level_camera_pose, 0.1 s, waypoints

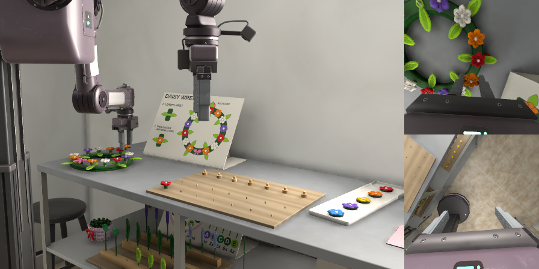R -1 103 808, 0 100 0, 9 0 -100, 110. L -312 373 1718, 0 100 0, 53 0 85, 33. Base. Camera 434, 0 18 98, 100 -1 0
R500526452500600500509500400110 L422593680500600500553500585033 B500500500

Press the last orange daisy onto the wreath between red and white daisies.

L423595679500600500554500584027
